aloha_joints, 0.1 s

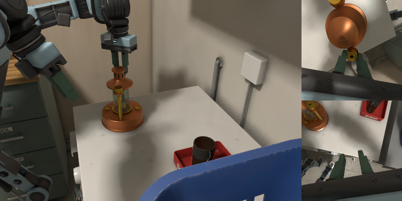R joints 152 54 -96 136 -82 83 40, 397 -189 260, 41 7 -91, 63 -75 22, 31. L joints 122 31 -84 100 -83 98 -50, 493 120 174, 0 -1 -100, -87 49 -1, 24. Torso joints 418. Base. Camera 553 -681 537, 5 85 -52, 100 -6 -1
[2.121, 0.538, -1.465, 1.742, -1.451, 1.703, -0.866, 0.21, 2.644, 0.944, -1.674, 2.376, -1.431, 1.454, 0.701, 0.29, 0.418, 0.000, 0.000, 0.000]

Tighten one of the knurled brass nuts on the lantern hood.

[2.113, 0.540, -1.454, 1.746, -1.455, 1.710, -1.375, 0.12, 2.646, 0.942, -1.673, 2.376, -1.429, 1.456, 0.702, 0.29, 0.418, 0.000, 0.000, 0.000]
